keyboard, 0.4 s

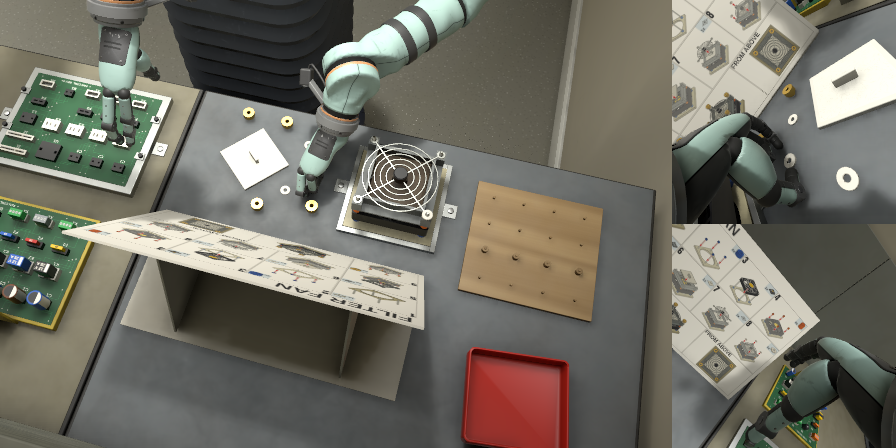R -252 689 459, 0 100 0, -25 0 -97, 81, tips 13 -10 103, 18 89 104, 3 90 105. L -36 935 479, 0 100 0, 46 0 89, 17, tips 14 -20 91, 14 -62 91, 6 -36 61. Base. Camera 933, 0 92 39, 100 0 0

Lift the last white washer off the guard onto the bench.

L> r8 x1 index 0 1 -1 middle 0 0 1
